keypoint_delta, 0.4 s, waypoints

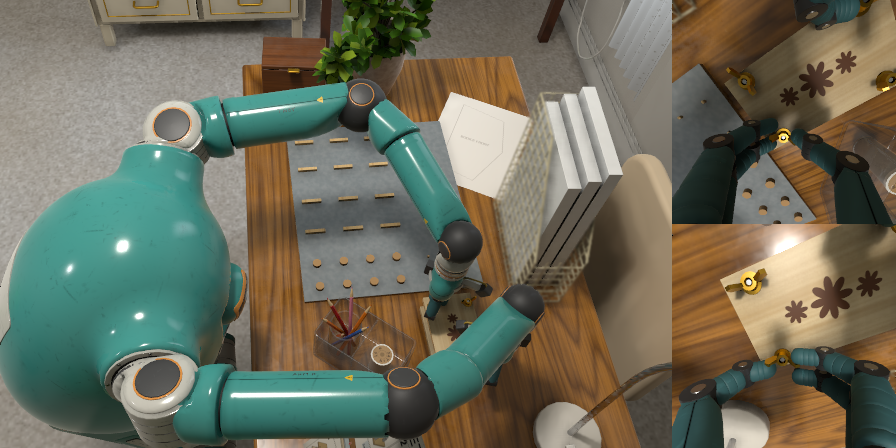R 346 1216 488, 0 100 0, 17 0 99, 14, tips 0 -16 129, 12 15 130, -12 15 131. L 255 1198 597, 0 100 1, -44 1 -90, 14, tips 0 16 145, 12 -14 147, -12 -15 147. Base. Camera 1271, 4 84 54, 100 -5 0

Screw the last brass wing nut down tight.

R501486503518500445483500554t500472510i500532511m500525511 L499487501498501437498501560t500533499i500473500m500472498 B500500500
